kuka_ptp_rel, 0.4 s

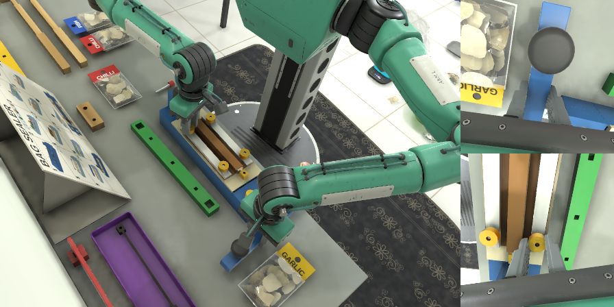R joints 83 12 -85 99 84 -94 167, 506 57 94, 0 0 -100, 98 18 0, 23. L joints 95 59 -106 99 91 -78 -142, 584 368 50, -1 0 -100, -4 -100 0, 27. Torso joints 536. Base. Camera 966 497 854, -50 -33 -80, -68 72 13

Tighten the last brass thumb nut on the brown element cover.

R: PTP_REL {A1 0.30, A2 -0.01, A3 -0.32, A4 0.02, A5 0.23, A6 0.23, A7 -24.92}
R: GRIP(36.0)
L: PTP_REL {A1 0.02, A2 0.03, A3 0.01, A4 0.05, A5 -0.01, A6 -0.01, A7 0.02}
L: GRIP(0.3)
